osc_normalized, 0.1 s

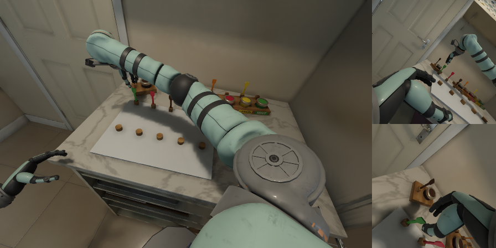R 653 -353 127, -15 -9 -98, 53 -85 0, 27, tips 13 19 104, 18 59 106, 4 59 105. L 511 1 58, -50 -86 -3, -86 50 0, 68, tips 13 1 104, 18 -80 106, 3 -80 105. Base. Head -48 41. Camera 117 -64 489, 42 -56 -72, -74 -67 10

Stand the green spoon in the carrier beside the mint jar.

[0.000, 0.000, -0.007, 0.000, 0.000, 0.000, 0.32, 0.000, 0.000, 0.000, 0.000, 0.000, 0.000, 0.000, 0.000, 0.000, 0.000, 0.000, 0.000, 0.000, 0.000, 0.000, -0.71, 0.000, 0.000, 0.000, 0.000, 0.000, 0.000, 0.000, 0.000, 0.000, 0.000, 0.000, 0.000, 0.000, 0.000]
